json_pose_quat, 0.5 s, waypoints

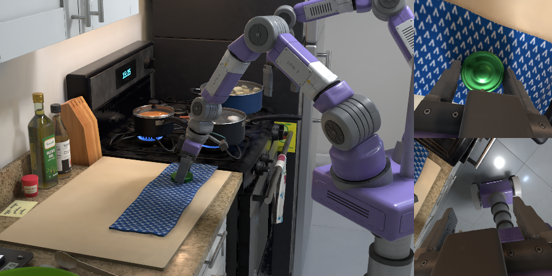R 421 84 272, 0 0 -100, 0 -100 0, 94. L 487 403 34, 21 25 -95, 75 -66 0, 71. Camera -984 1217 731, 81 -49 -33, -52 -85 0
{"right": {"position": [0.421, 0.084, 0.272], "rotation": [0.000, 1.000, 0.000, 0.000], "gripper": 0.094}, "left": {"position": [0.487, 0.403, 0.034], "rotation": [0.070, -0.900, -0.403, -0.150], "gripper": 0.071}}

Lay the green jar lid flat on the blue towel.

{"right": {"position": [0.421, 0.084, 0.273]}, "left": {"position": [0.488, 0.403, 0.033], "rotation": [0.069, -0.900, -0.403, -0.150], "gripper": 0.068}}
